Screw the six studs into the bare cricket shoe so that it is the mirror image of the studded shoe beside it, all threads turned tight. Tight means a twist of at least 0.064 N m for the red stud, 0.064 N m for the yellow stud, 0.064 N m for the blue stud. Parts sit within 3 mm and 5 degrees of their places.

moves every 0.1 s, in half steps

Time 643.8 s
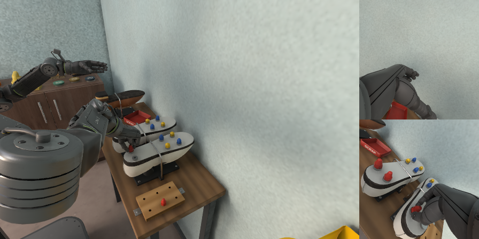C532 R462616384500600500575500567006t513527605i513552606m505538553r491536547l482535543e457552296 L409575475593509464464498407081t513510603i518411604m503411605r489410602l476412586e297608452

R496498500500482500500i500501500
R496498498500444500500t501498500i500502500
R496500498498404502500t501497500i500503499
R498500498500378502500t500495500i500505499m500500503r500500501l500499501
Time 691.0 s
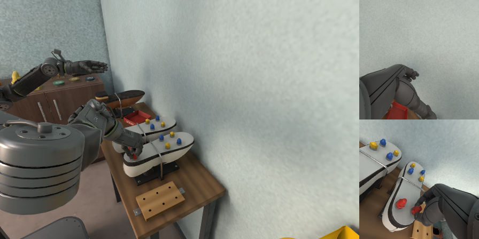C532 R467616376500600501596500527002t506529603i515550605m506537553r492536547l482535543e458549297 L409575476593509464464497407081t513510603i518411604m503411605r489410602l476412586e296608452

R498500494t502499500i499501500
R498500494t503498500i500502500
Rt503498501i500502500
Rt502497500i500501499
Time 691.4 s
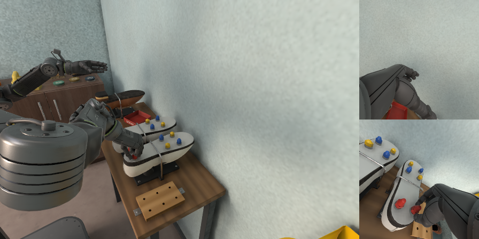C532 R467616375500600500597500523006t507527603i515554606m506537553r492536547l482535543e458549298 L409575475593509464464498407081t513510603i518411604m503411605r489410602l476412586e296608452

Rt502492501i499506500m500499503r500499502l500500501
Rt503493501i498507500m500500505r500499503l500499504
Rt503495501i498505500m500499506r500498506l500499503
Rt503498500i499501500m499500505r500500504l501499505
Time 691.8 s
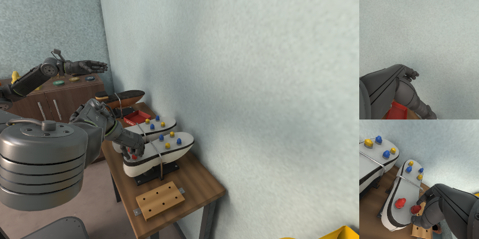C532 R467616375500600500597500523016t510520604i513561605m506537558r492535550l482534545e458549298 L409575476593509464464498407081t513510603i518411604m503411605r489410602l476412586e296608452

R498490498t502496500i499502500m499500504r500500502
R498470498t502491500i500508500r500500502l501499503
R500442494502496496500t501488500i500511500m500500502
R507410483505484490500l500500501
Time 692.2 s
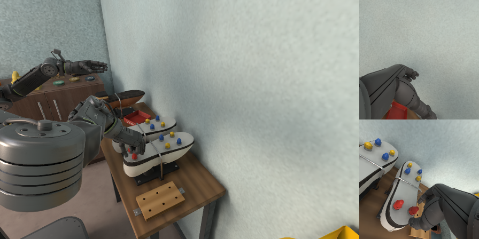C532 R467614375500600500597500524024t512515604i513565605m505536561r492534553l482533549e458548297 L409575475593509464464498407081t513510603i518411604m503411605r489410602l476412586e296608452

R517392461507470485500t500494500r500500502l500500501
R531394434510460477500
R540410419510458475500
R538436423508466479500
